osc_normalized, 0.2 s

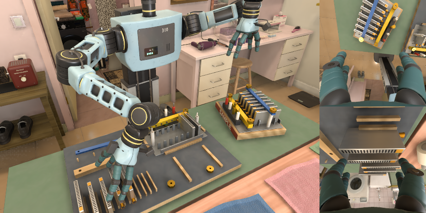R 549 -437 99, -5 -56 -82, 99 -10 0, 112, tips 18 -65 131, 19 65 131, -19 65 131, -19 -65 131. L 407 246 292, 0 0 -100, 0 -100 0, 112, tips 19 66 131, 19 -66 131, -19 -66 131, -19 66 131. Base. Camera 964 -510 607, -71 43 -56, 53 85 -3

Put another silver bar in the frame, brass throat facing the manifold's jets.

[0.000, 0.002, -0.020, 0.000, 0.000, 0.000, -0.84, 0.000, 0.019, 0.000, 0.000, -0.016, 0.000, 0.000, -0.016, 0.000, 0.000, 0.016, 0.000, 0.000, 0.000, 0.000, 0.000, 0.000, 0.000, -1.00, 0.000, 0.000, 0.000, 0.000, 0.000, 0.000, 0.000, 0.000, 0.000, 0.000, 0.000, 0.000, 0.000, 0.000, 0.000]
